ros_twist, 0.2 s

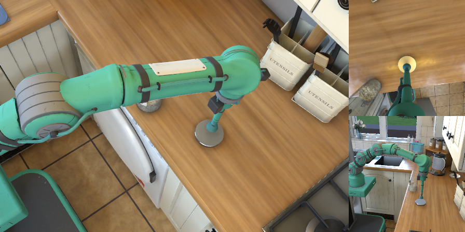R 722 -230 50, 0 0 -100, 0 -100 0, 40. Camera 318 -446 1025, 31 28 -91, 80 -59 9

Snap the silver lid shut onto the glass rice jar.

twist: {linear: {x: -0.010, y: -0.004, z: -0.081}, angular: {x: 0.00, y: 0.00, z: 0.00}}
gripper: {position: 0.000}
